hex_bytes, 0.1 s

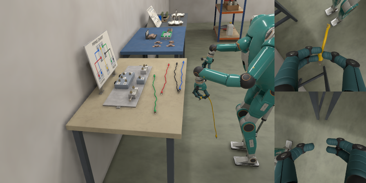R 589 918 2015, -28 96 -3, -14 -1 99, 28, tips 0 -23 130, 12 22 131, -12 22 131. L 400 850 1409, 17 97 17, 71 0 -70, 3, tips 0 13 130, 12 -4 131, -12 -11 131. Base. Camera 1604, -4 48 88, 100 8 0

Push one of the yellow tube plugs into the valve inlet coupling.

8008008008087F2801C6C8008008008008008008008008007FF8028047F58097FDFFF800800800800800800800800800800800800
